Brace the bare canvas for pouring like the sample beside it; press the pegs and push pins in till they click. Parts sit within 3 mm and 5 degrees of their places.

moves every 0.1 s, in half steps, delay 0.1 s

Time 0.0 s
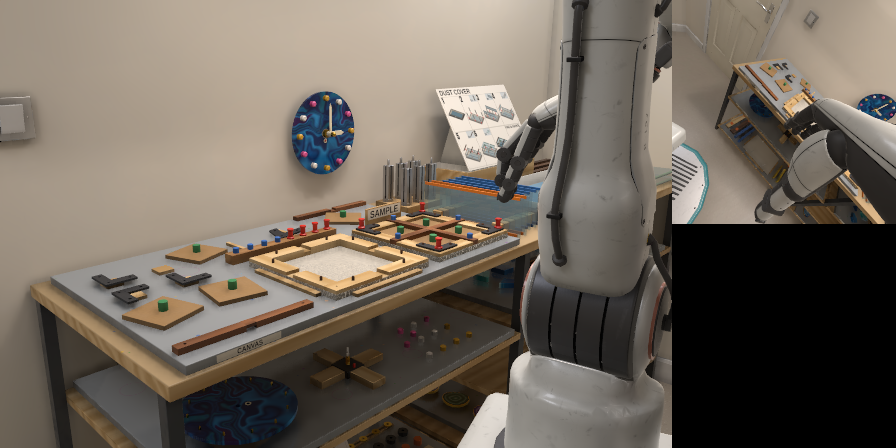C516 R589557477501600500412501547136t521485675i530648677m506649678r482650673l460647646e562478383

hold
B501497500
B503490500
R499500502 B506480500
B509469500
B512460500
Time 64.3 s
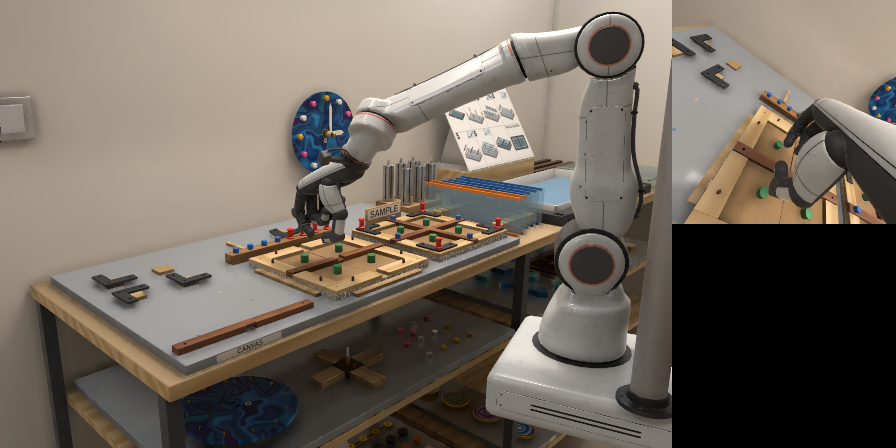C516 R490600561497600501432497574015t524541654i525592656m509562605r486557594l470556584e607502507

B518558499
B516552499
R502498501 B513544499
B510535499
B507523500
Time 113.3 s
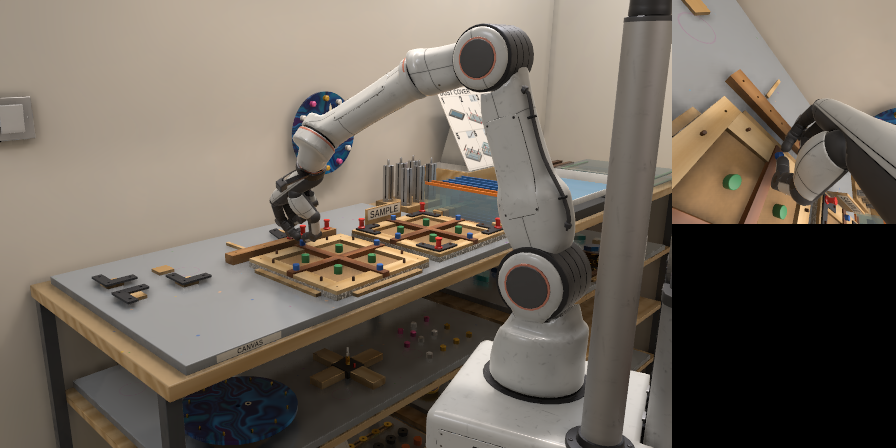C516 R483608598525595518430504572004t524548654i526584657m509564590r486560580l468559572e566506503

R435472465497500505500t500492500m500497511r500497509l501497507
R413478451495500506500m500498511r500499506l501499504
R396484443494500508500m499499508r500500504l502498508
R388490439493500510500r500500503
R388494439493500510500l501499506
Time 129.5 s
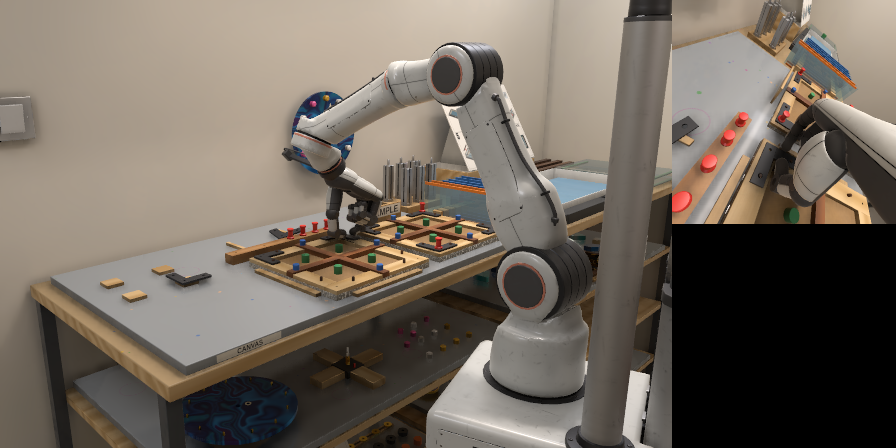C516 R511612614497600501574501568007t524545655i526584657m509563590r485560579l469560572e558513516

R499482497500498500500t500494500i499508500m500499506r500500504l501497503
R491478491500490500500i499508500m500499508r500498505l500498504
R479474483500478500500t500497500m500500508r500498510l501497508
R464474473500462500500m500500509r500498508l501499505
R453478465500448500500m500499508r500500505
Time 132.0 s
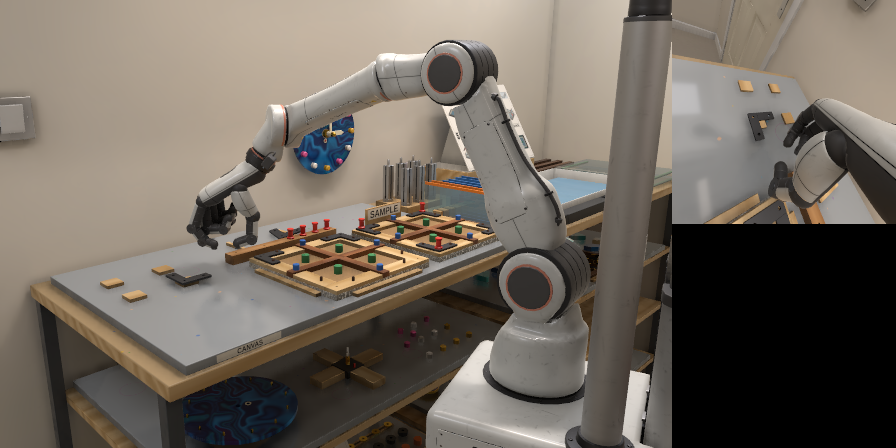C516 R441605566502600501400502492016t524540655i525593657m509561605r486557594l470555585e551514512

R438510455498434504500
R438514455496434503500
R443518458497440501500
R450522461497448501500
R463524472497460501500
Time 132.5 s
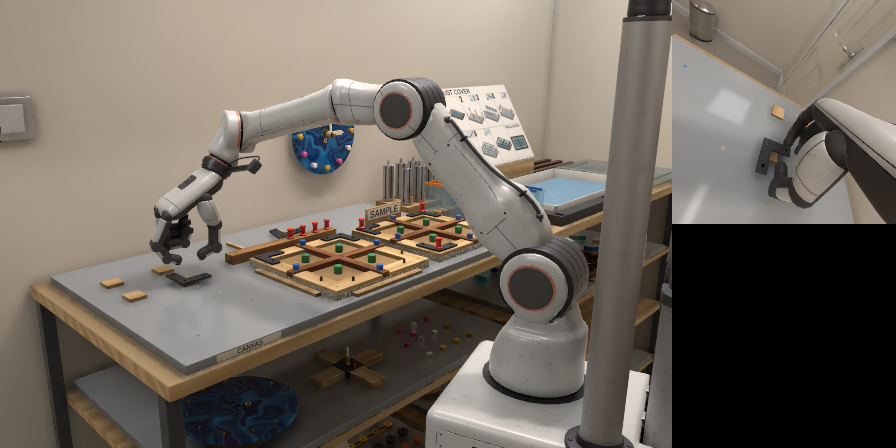C516 R425609555501600502421502439016t524540655i525593657m509561605r486557594l470555585e533531521

R476526481497474501500
R490516493497488501500
R499504497
hold
hold
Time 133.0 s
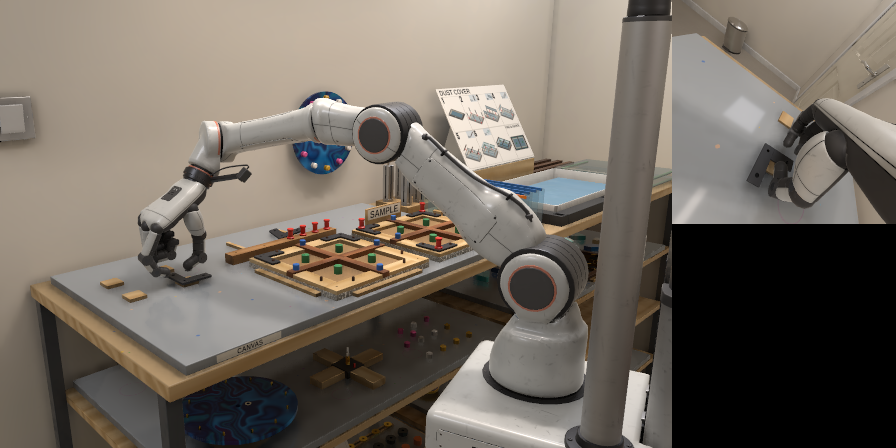C516 R421613553500600501429501430016t524540655i525593657m509561605r486557594l470555585e527537523

R502504501t500502500i500498500
R503512499t500505500i500494500
R501514498
R501510498t500504500i501494500
Ri501494500
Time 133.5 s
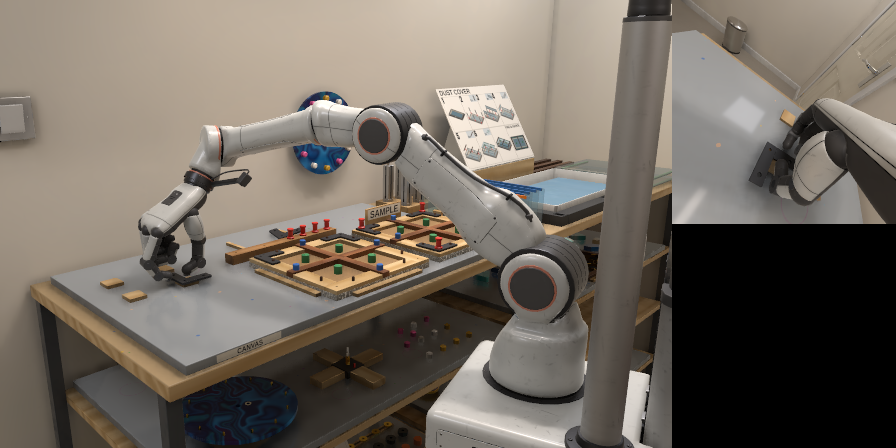C516 R421616553500600501428501430008t524544655i525587657m509561605r486557594l470555585e527538523

Rt500502500i501494500
Rt500503500i500494500
Rt500504500i500497500
Rt501503498i501496497m500500499r500500499l500500499
Rt501507496i502492495m500500496r500500496l501501496
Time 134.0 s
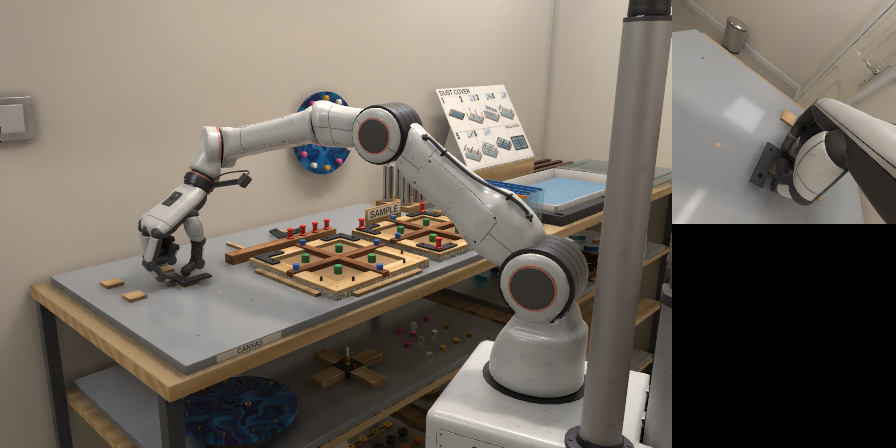C516 R421616553500600501428501430005t524546656i525583658m509561605r486557593l470555585e527538523

R502490501t501511494i502488493m500500495
R505478498m500500495r500500496l501501496
R524466497t501513495i502488494m500500495r500500496l501501496
R547462490m500500496r500501496
R579462486m500500496r500501496l500501497
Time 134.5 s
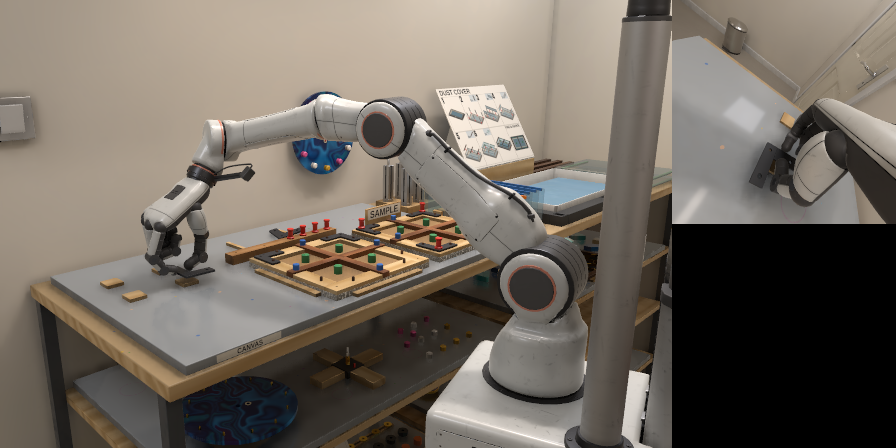C516 R426611552500600501428501430005t524545655i526582657m509562597r486557587l470557578e531532521

R606470482499500497500m500500496r500501496l500501497
R624478477
R632484475t502513494m500500496r500501496l500501497
R636488475498500495500
R635492476m500501497r500501497l500501497
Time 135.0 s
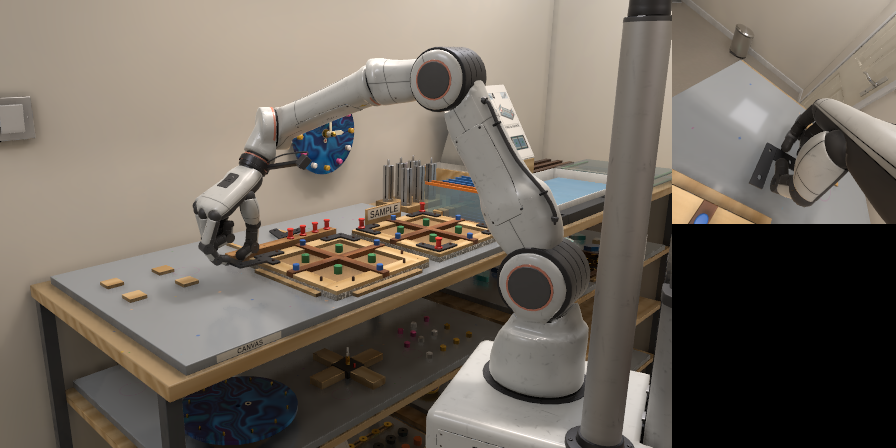C516 R458605545500600501428501431005t524545656i526582657m509562591r486558581l469559574e556512510

R638498475m500502498r499502498
R633502475499498493500
R624508477
R609512479
R580516484498500495500
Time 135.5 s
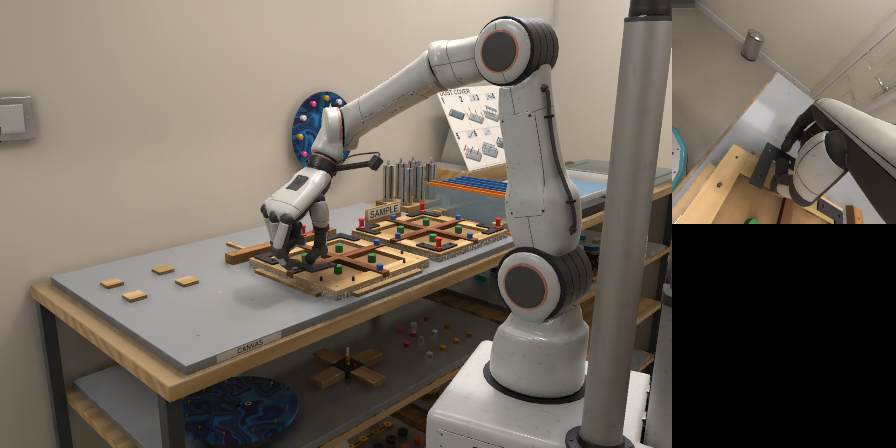C516 R492607539502600501428502430006t524545656i526582657m509564589r486560580l469559572e577503496

R551520492
R524514497
hold
hold
hold
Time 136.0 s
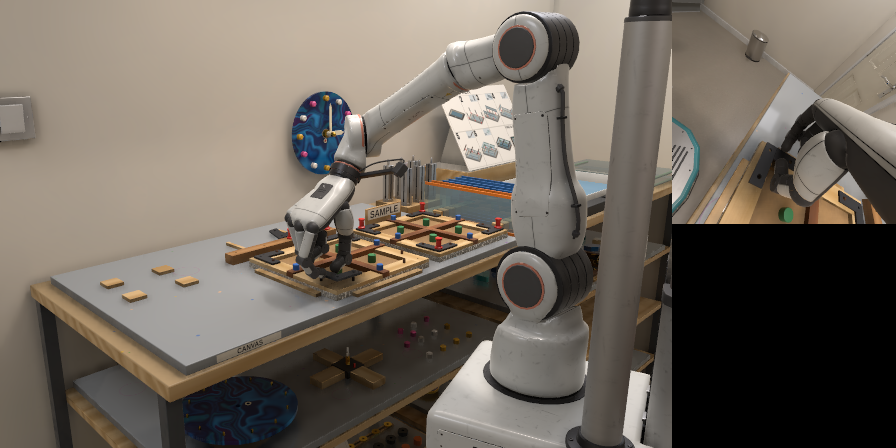C516 R499609537503600501428503430006t524545656i526582657m509564589r486560580l469559572e579503494

R500502500500502496500
R500504500500504496500
R500504500
R502504501
R502506501
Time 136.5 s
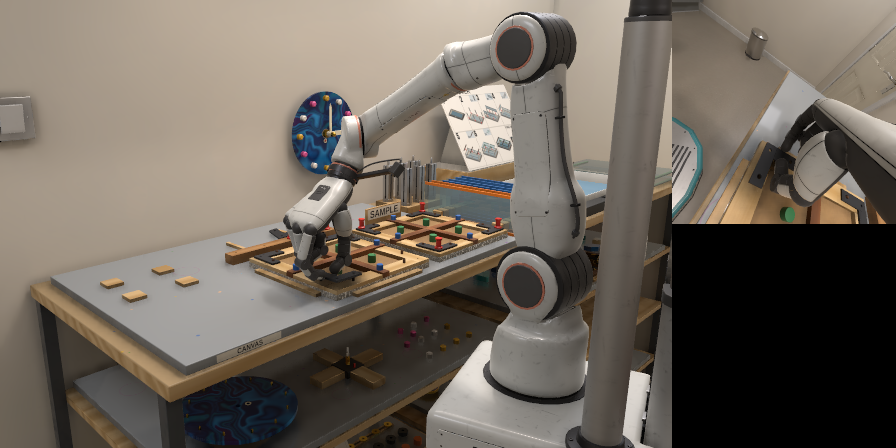C516 R499611537506600500427504432006t524545656i526582657m509564589r486560580l469559572e579503494

R501508498
R501510498
R502510501
hold
hold
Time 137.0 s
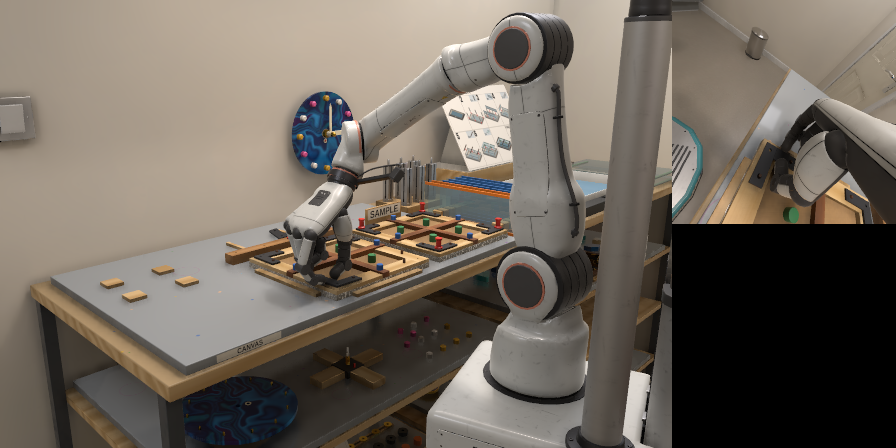C516 R499613537506600500427504432006t524545655i526582657m509564589r486560580l469559572e578503495

hold
R501498498t501507497i501494498
Rt500500499i500499500
R500496500t500499500i500501500
R502494501t500498500i500502499
R502490501t500497500i500503499
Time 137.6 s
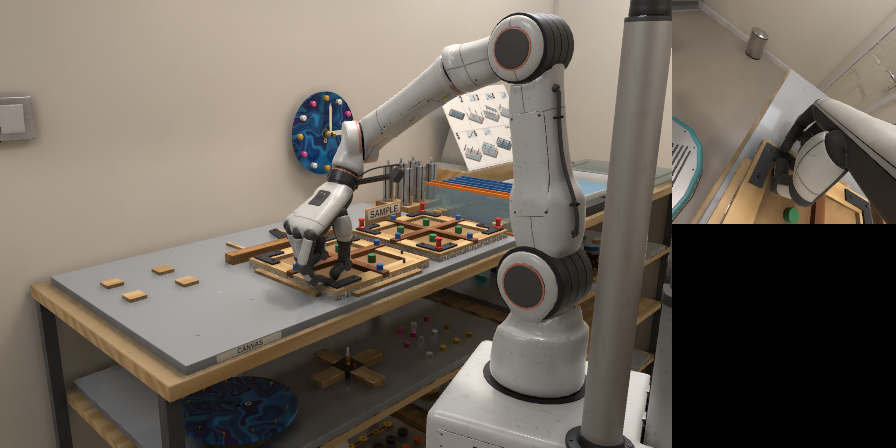C516 R499613537506600500427504432007t524545655i526582657m509564589r486560580l469559572e578503495

R501482503500502500500t500496500i499507500m500499505r500498503l500499502
R498472517501508503500t500499500i499506500m500499508r500498509l501497508
R495462536502518505500t500501500m500499508l500499506
R490460564505534507500m499500509r500499505l501499503
R485460591509550509500m499500508r500500503l501498504
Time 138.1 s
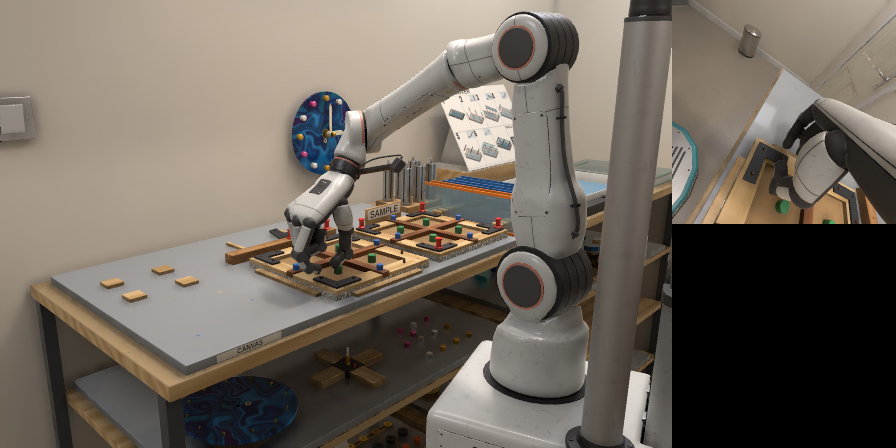C516 R498606543503600501421503439012t525543655i525590657m509562597r486558588l469557579e581503493

R483462605511558510500r500500503l501498504
R481468609513558509500m500500503r500500503l501498504
R479472613518560509500r500500503l501500503
R479478613519562507500m500500501r500500503
R480484606520560505500l500501502
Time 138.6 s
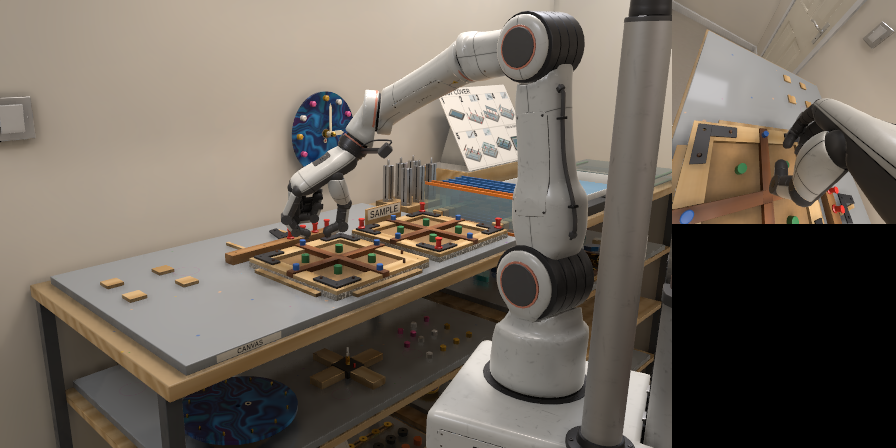C516 R493597573499599511401501490011t525543655i525590657m509562605r486557592l470555583e581503494

R480490602521556504500m500500501
R480494593519550503500
R480498584517546502500
R481502573515540501500
R484506568516538499500
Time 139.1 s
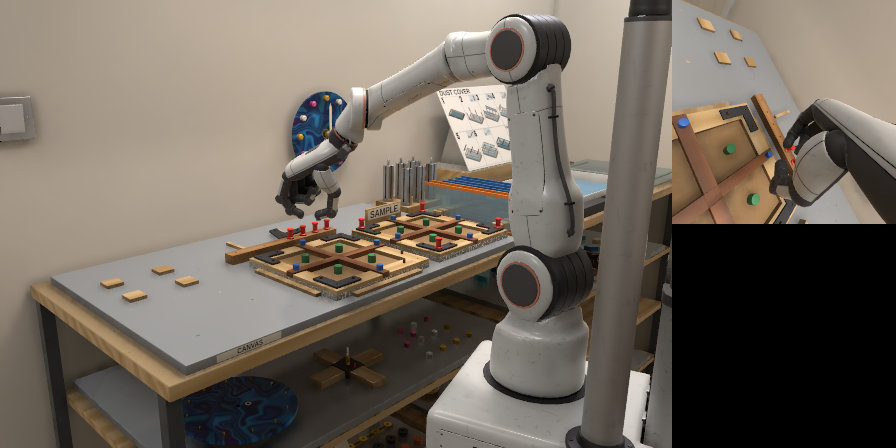C516 R488596599506597522407498537011t525543655i525590657m509562605r486557594l469556585e576504500

R485512562514534498500
R484516559513532497500
R484524555513530497500
R486530549511526496500
R490536538508520497500
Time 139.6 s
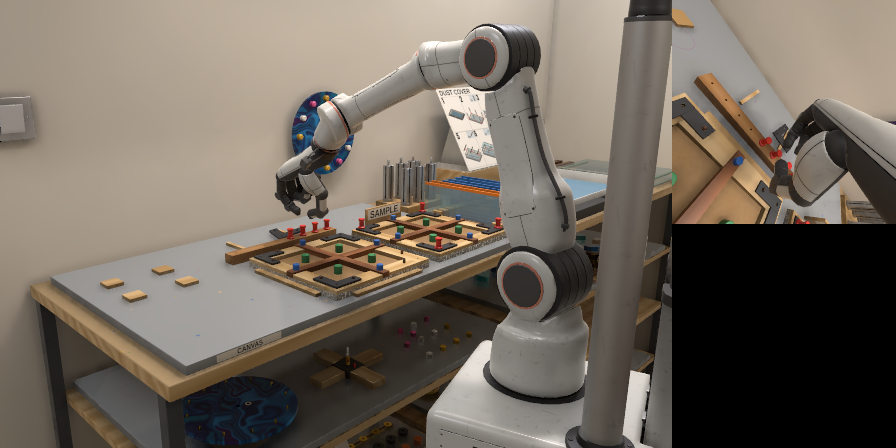C516 R484600616516595527423495563011t525543655i525590657m509562605r486557594l469556585e566508508

R492540529508516497500
R495542518507510499500
R498536508504504500500
R502522501503502499500
hold
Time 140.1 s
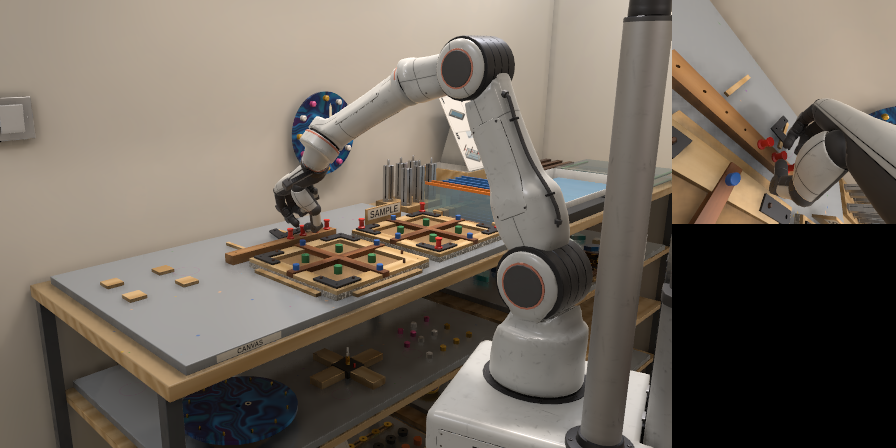C516 R483610622520594528430493571011t525543655i525590657m509562605r486557594l469556585e561511513

hold
hold
hold
R500504500t500503500i500497500
R500508500t500505500i500495500
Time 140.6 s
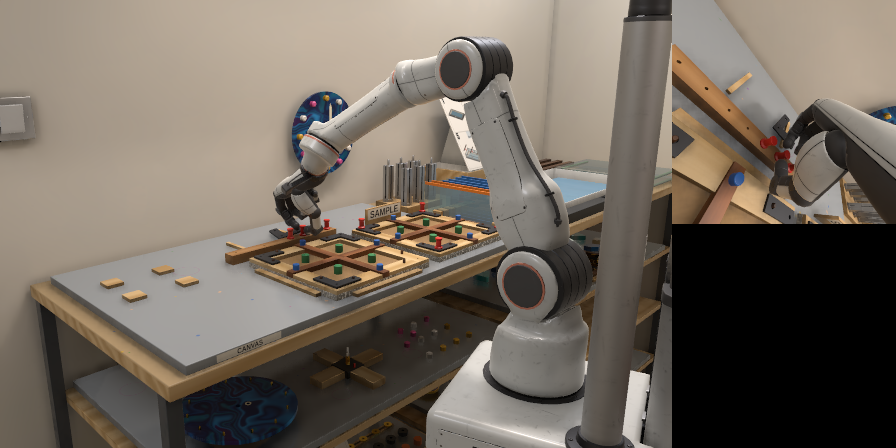C516 R483611622520594529430493571011t525544655i525590657m509562605r486557594l469556585e561511513

Ri500495500
Rt500504500i501494500
Ri501494500
Rt500502499i501494499
Rt500498499i500494499
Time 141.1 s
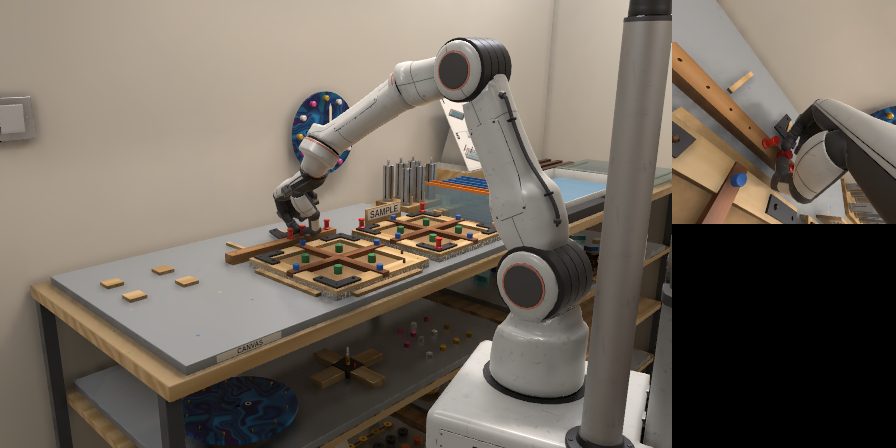C516 R483612622520594529430493571001t525549655i526581657m509562605r486557594l469556585e561511514

Ri500495500
Rt500502499i500498499
Rt501508497i501496497m500500497r500500497l501500497
R501490498t501512496i502492495m500499495r500500496l501501496
R501482498t501511496i502491495r500500496
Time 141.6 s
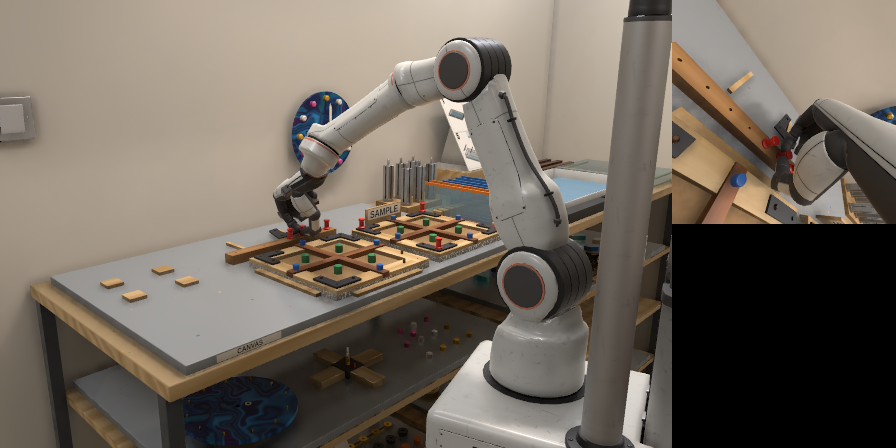C516 R483611622521594529430493571000t525550654i526579656m509562603r486557591l470556582e561511513

R501476498t501510496i502490495m500500495r500500496l501501496
R502472496t501508497i501491496m500500495r500500496
R499460493t500505499i500495498r500501496l501501497
R494452481t500504499i500496498m500500496r500501496l500501497
R480450454499500502500m500500496r500501496l500501497
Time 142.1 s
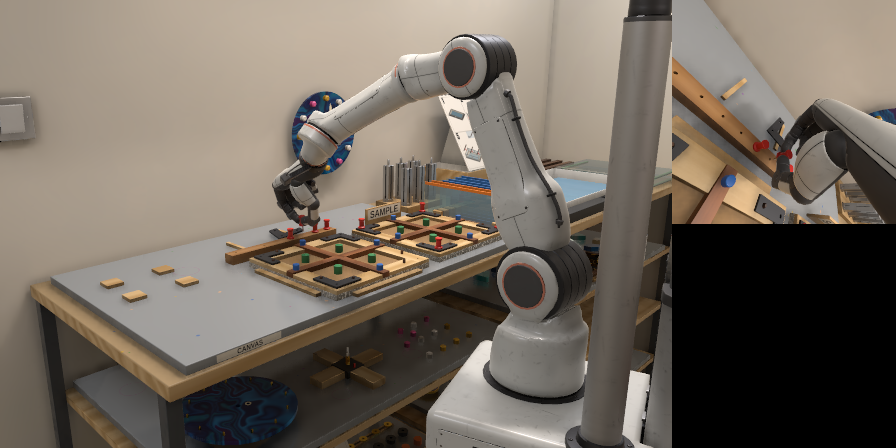C516 R482602620520593529430493571000t524551654i526578657m509561596r486558586l470558577e563509510

R470458427t501504498m500500496r500501496l500501497
R458474405499500502500i501495497m500501496r500501496l500501497
R454492396t501506498i501494497l500501497
R452508391496500503500t501507497i501493496m500502498r499502498
R455518394t501508497i501492496m500502498r499502498
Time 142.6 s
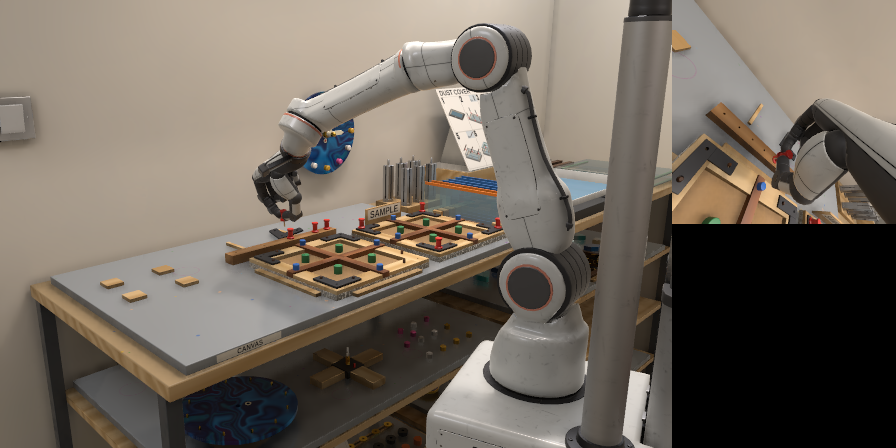C516 R471597596518594529430492571000t524551654i526578656m509562590r486559580l469559573e566506500

R460526406t502509496i502491495
R465530422497500501500t502510496i502490495
R477528448
R488524470
R497514487
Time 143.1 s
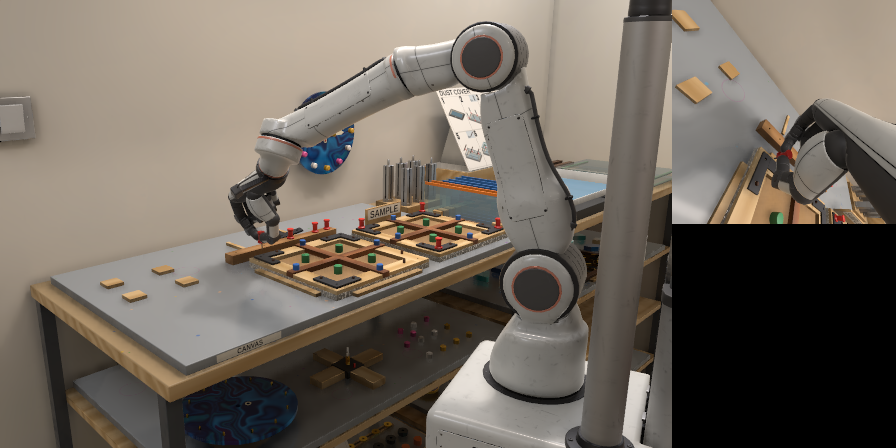C516 R462604578517594528431492572000t524551654i526578656m509564589r486560580l469559572e563506497

Rt501507497i501493497r500501499
Rt501504498i501496498
R502498501499500502500
hold
hold
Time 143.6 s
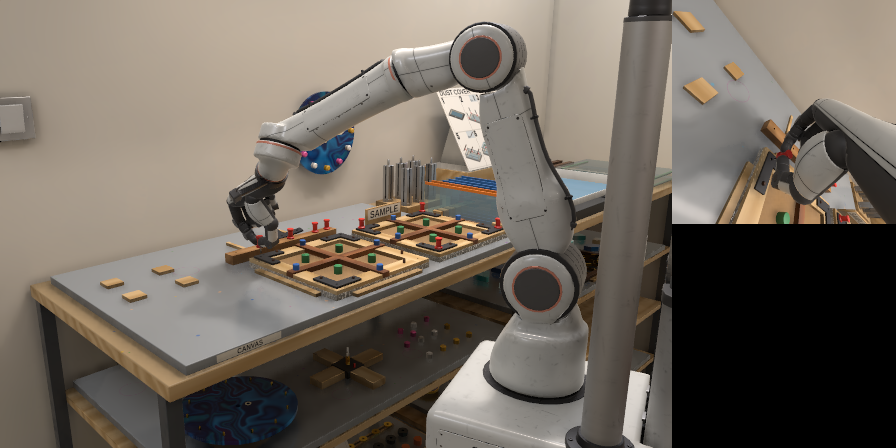C516 R462605578517595527431492571000t525551654i527578657m509564589r486561579l469559572e563506497

R503500499496498504500
R503502499494498508500
R504502502
R502502501
R502504501
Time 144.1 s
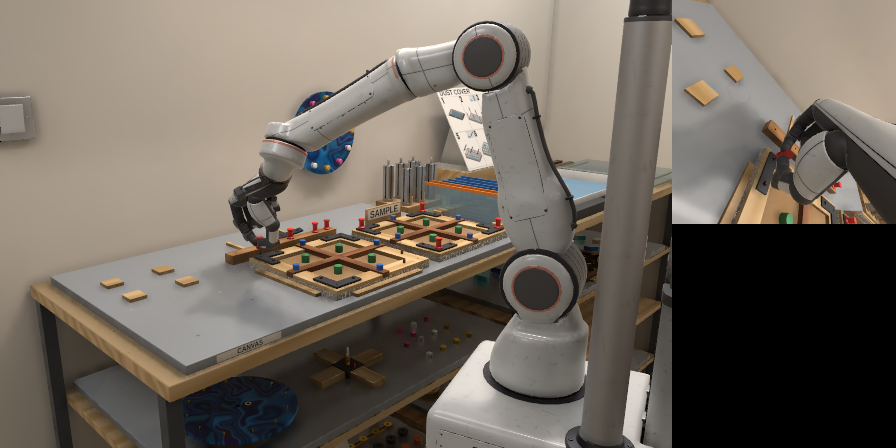C516 R462606578513596525430491571000t525551654i527578657m509564589r486561579l469559572e564506497

R502506501
R502506501
R503504499
R503504499
R503504499
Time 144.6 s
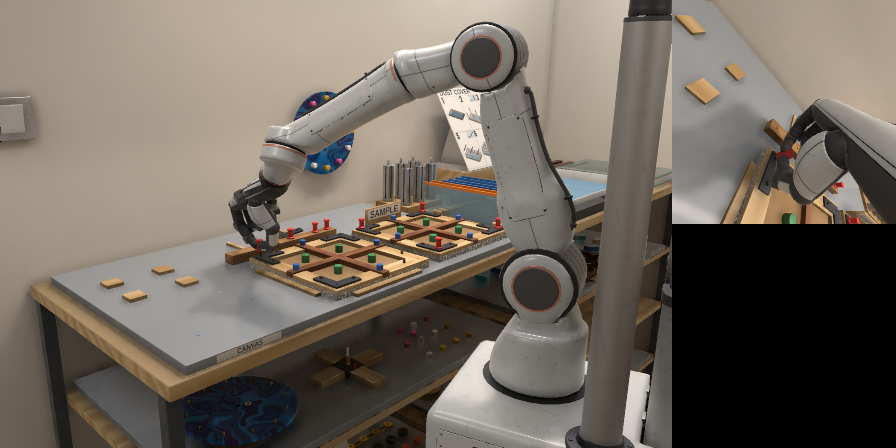C516 R462608578513596525430491571000t525551654i527578657m509564589r486561579l469559572e564506497

R502508501
R503512499t501505498i501495497
R503510499t501506498i501494497
Rt502508498i501493497
Rt502509497i501492496
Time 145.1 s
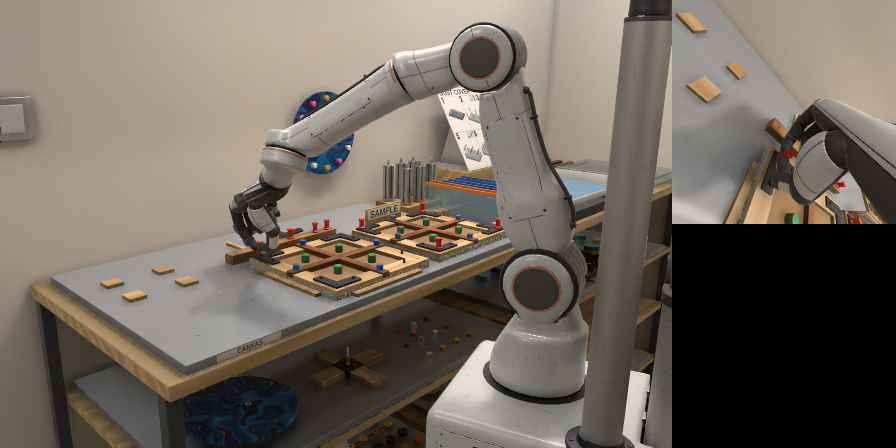C516 R462609578513596525430491571000t524551654i527578656m509564589r486561579l469559572e563506498

Rt502510496i501490495
R502504501t502512495i502488494
R502510501t502513494i502487493
R504516500t502514494i503486493
R504522500
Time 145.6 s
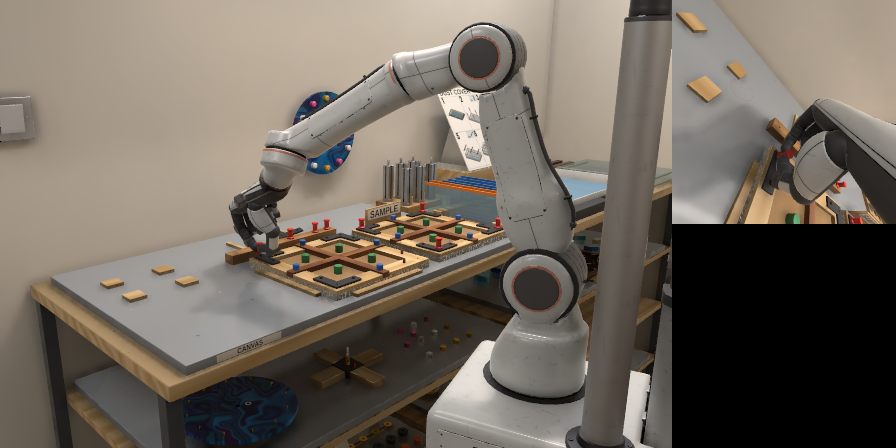C516 R462610578513596525430491571000t524551653i526578656m509564589r486561579l469559572e563506498

R506526501i503487493
R506528501
hold
R504512500
R503504499
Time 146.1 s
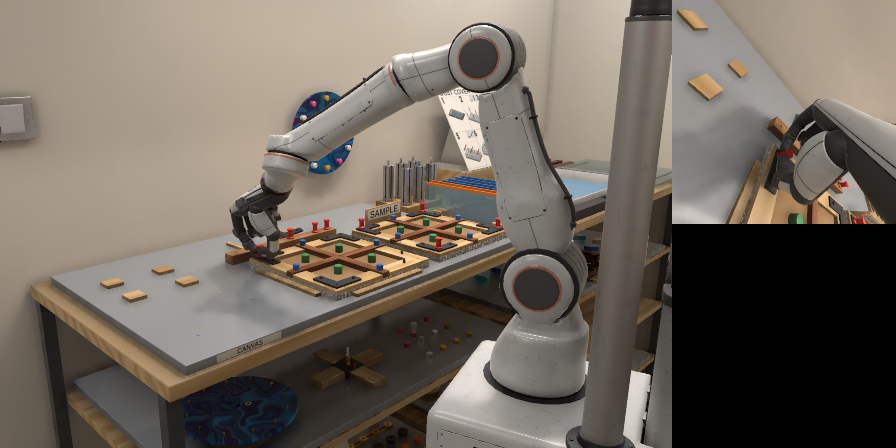C516 R462611578512596525430491571000t524551653i528578656m509564589r486561579l469559572e563506498

R502498501
R500496500500500500500
R500496500
Rt502510496i500490495
Rt501506498i499494497
R503496499
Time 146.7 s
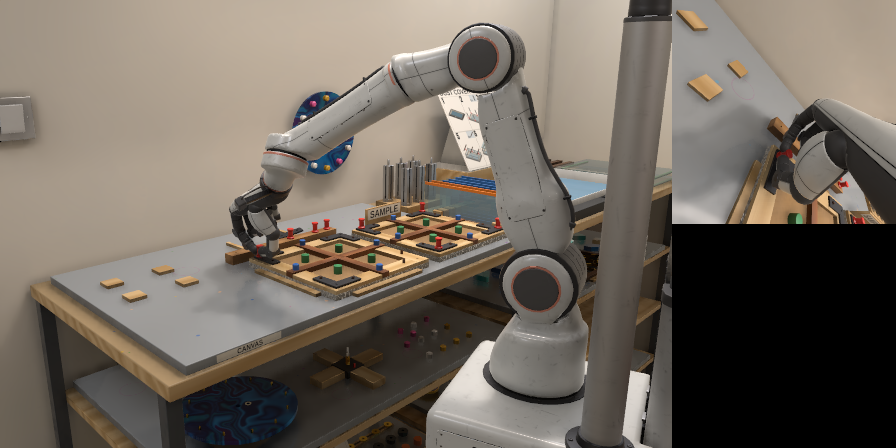C516 R462611578513596525430491571000t524552654i527578656m509564589r486561579l469559572e563506498

Rt501505498i501495497
Rt500502499i501498499
R502498501t500500499i501500500
Rt500499500i500501500
R503496499t500498500i500502500
R503490499t500498500i500503500
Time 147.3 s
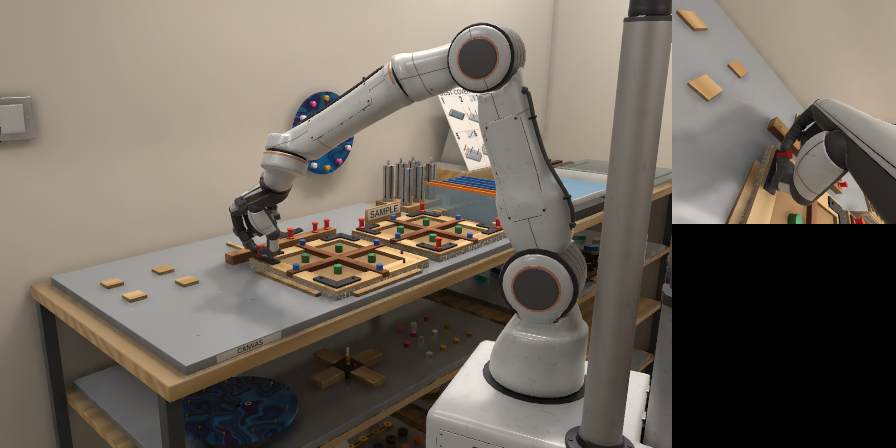C516 R462611578513596525430491571001t524549654i527580657m509564589r486561579l469559572e563506498

R503480499t500494500i499508500m500499503r500499502l500499502
R502460501t500491501i498510499m500499508
R504442506t501493500i498509499m500499508r500497509l501497507
R511430523501500498500t501499500i499503500m500500509r500498506l501498505
R517430542m500500508r500496506l502497505
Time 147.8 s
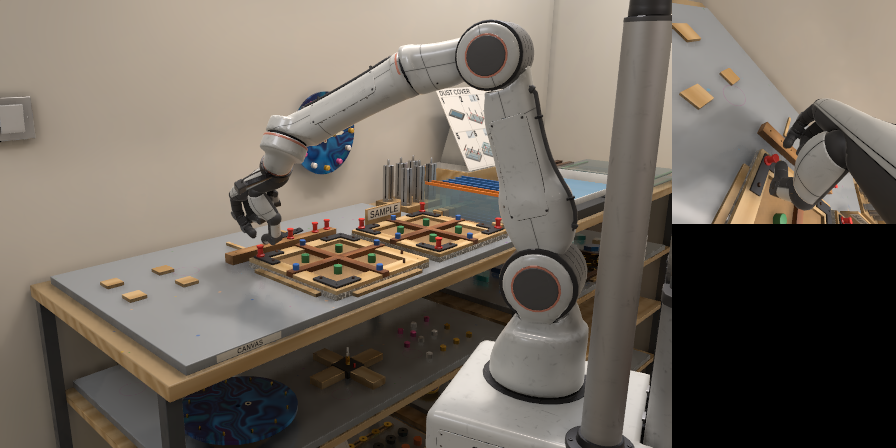C516 R463599580513596525430491571015t524541655i525591656m509563598r486558586l469556578e566505496

R527452567502500496500t500503500m500499507r500498505l501499506
R534484589503500495500i500499500m500499505
R538524602504502493500r500500503
R537550604505502494500r500501502
R533564590504500496500r500501502l500500501
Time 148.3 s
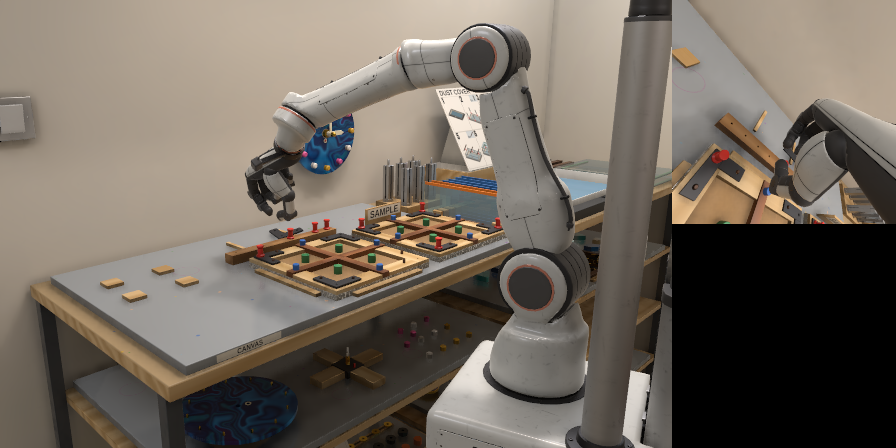C516 R472598603518595527430493571011t524544655i525590657m509562605r486556592l470555584e563508504

R528564573504500496500
R519552547
R511538523
R505518507
R502506501
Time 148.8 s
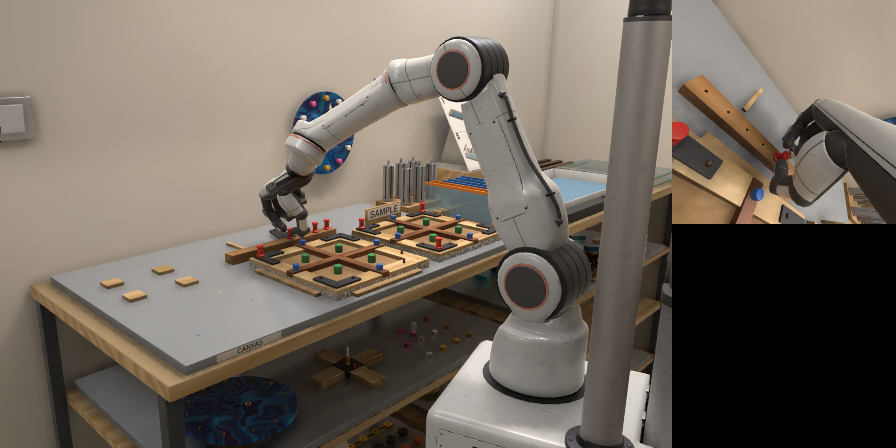C516 R476611615520594528430494571010t524544655i525590657m509562605r486557593l470555585e559511511

hold
hold
R501504498t500502500i500497500
R501508498t500504500i500495500
Rt500504500i500495500
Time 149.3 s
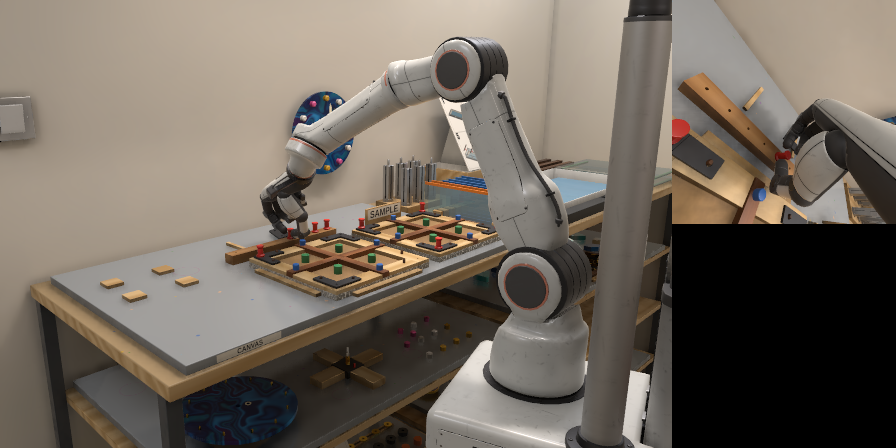C516 R476612615520594528430493571008t525545655i525588657m509562605r486557593l470555585e559511512

Rt500504500i501495500
Ri501495500
Rt500503500i501495500
Rt500503500i500495500
Rt500499500i500495500
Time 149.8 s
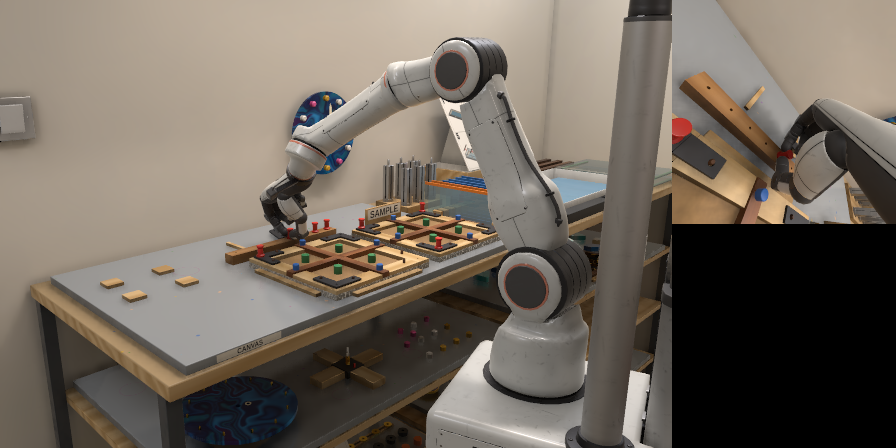C516 R476612615520594528430493571000t524550655i526581657m509562605r486557593l470555585e559511512

Rt500500499i500499499
R503498499t501503498i501496497m500500499r500500499l500500499
R503490499t501505498m500500496r500501497l501501497
R503480499t501506498i501495498m500500495r500500496l501501496
R501476498m500500495r500500496
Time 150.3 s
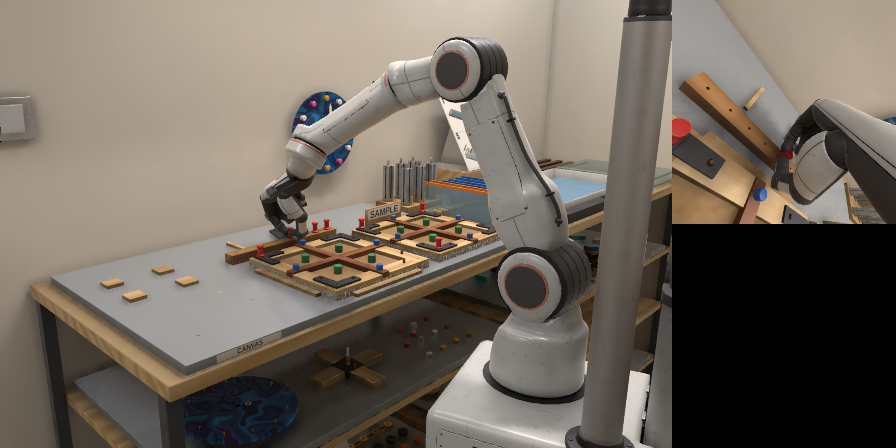C516 R476610615520594529430493571000t525550654i526579656m509562602r486557591l470556582e559511511

R502476496t500505498m500500495r500500496l501501496
R507470481501502498500m500500496r500500496
R515464461500504500500t500505498m500500496r500501496l500501497
R526466430502508501500m500500496r500501496l500501497
R537474404499510502500t501506498i501494498m500500496r499501496l500501497
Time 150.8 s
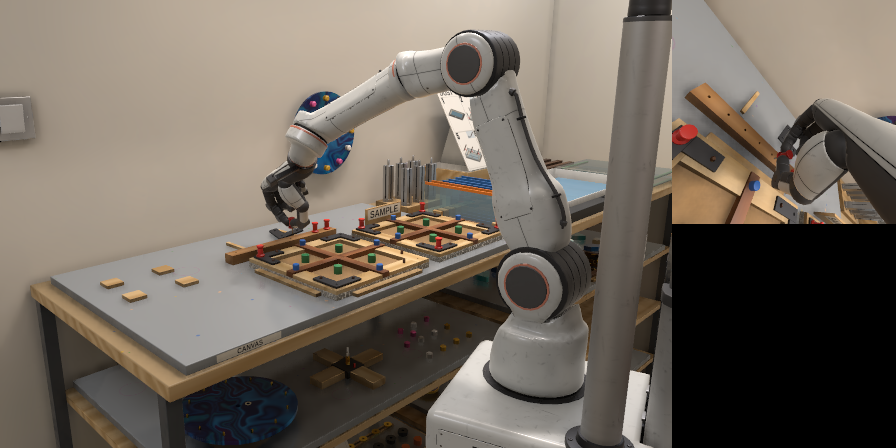C516 R479602607521594529433492573000t524551654i526579656m509562595r486558585l470558577e565507504

R542480387497512501500t501507497i501493497m500500496r499501496l500501497
R544486381498512499500t501508496i501492496m500501496l500501497
R543492380498512499500t501510496i501491495r500502498
R545496379496514500500m500502498r500502498l500501498
R545500379496514500500t501512495i502489494
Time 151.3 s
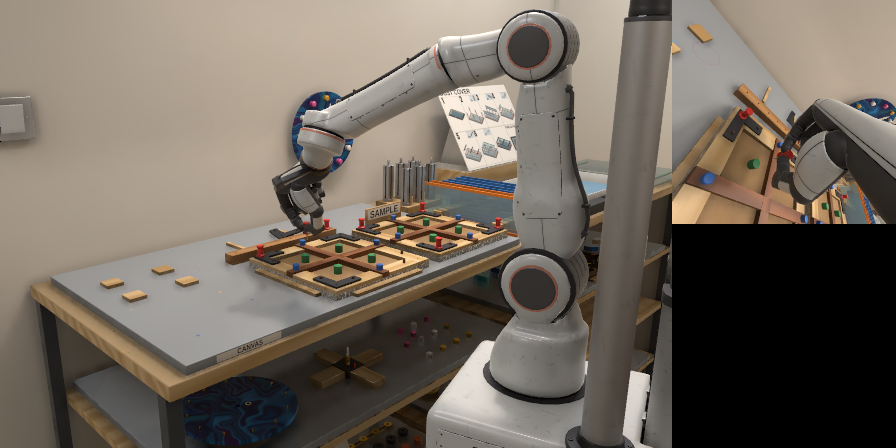C516 R490599575521594527441490580000t524551654i526578657m509563590r486560580l469559573e584502487

R545504379496514498500r499502499
R544506381496514498500t502511495
R543510383494514499500
R539516392494512499500
R533520407495510497500
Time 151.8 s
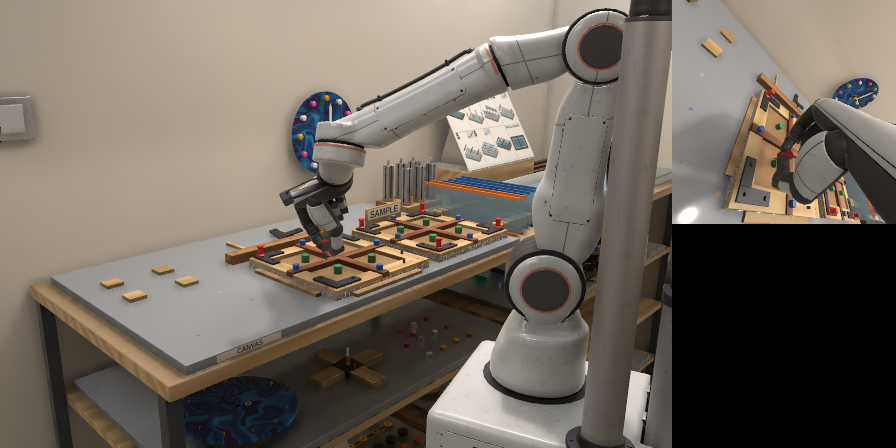C516 R501601543522595524451489587000t524551654i526578657m509564589r485561580l469560572e601503482

R524522436495508497500
R514524462
R507516486
R502506496
Rt501509496i502491495
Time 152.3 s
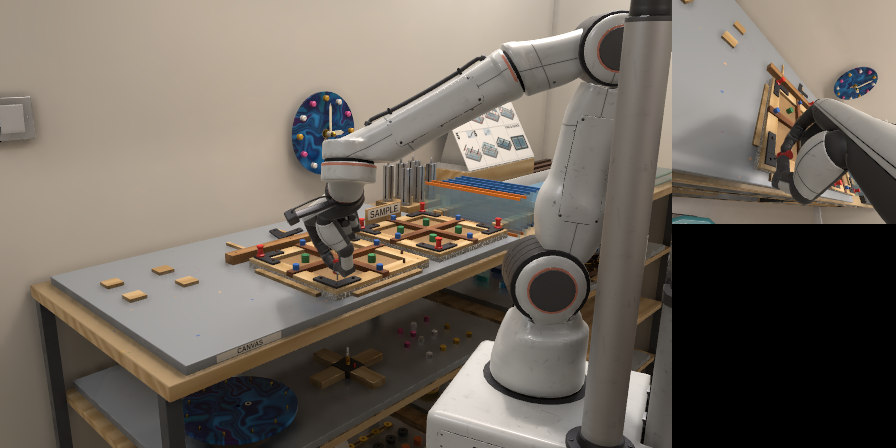C516 R505605534523595522454491588000t524551654i526578657m509564589r485561580l469560572e603504483

Rt501506498i501494497m500500499r500500499
Rt501505499i501495498
Rt501505498
hold
R500500500
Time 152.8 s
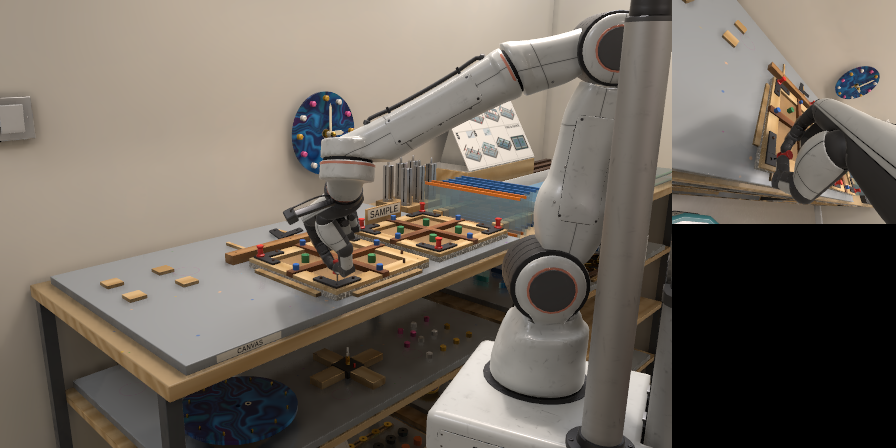C516 R505605534524595521454492589000t524551655i526578657m509564588r486561579l469560572e603504483

hold
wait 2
R500502500499500502500
R500506500500500504500
R499506502500500504500
R501504503
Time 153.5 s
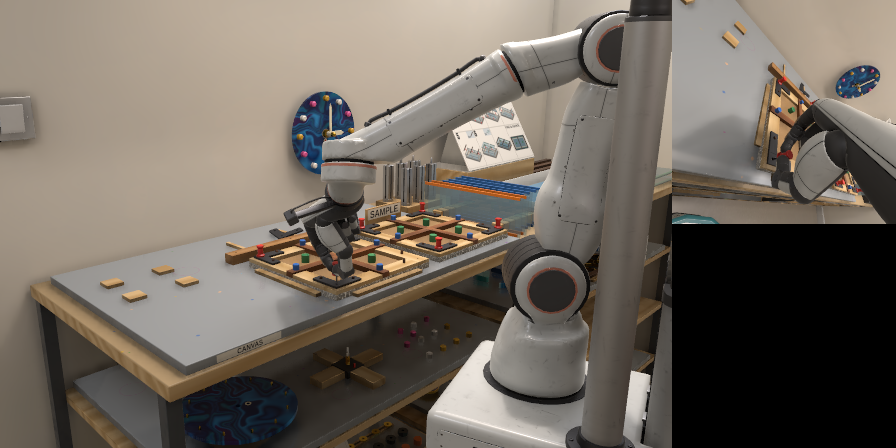C516 R504606534522595521454491589000t525551654i526578657m509564588r486561579l469560572e603504483

R502506501
R502506501
R502506501
R502506501
R502506501
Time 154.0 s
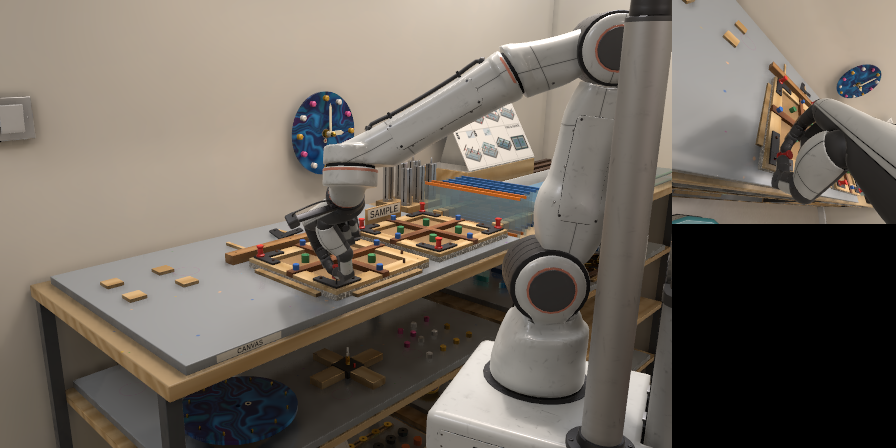C516 R505608534521595521454491589000t524551654i526578657m509564588r486561579l469560572e603504483

R501506503
R502510501t501506498i501493496m500500501
R500512500t501507498
R502510501t501509497i502491495
Rt501510497i502490495
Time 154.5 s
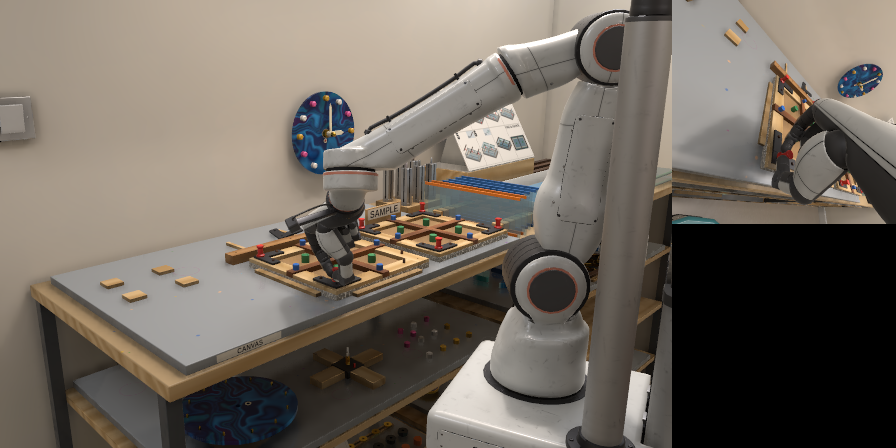C516 R504609534521595521454491589000t524551654i526578657m509564589r486561579l469560572e602503484

Rt502511496i502489494
hold
R501504503t502513495i502487493
R502510501t502514494i503486492
R502518501t502515494
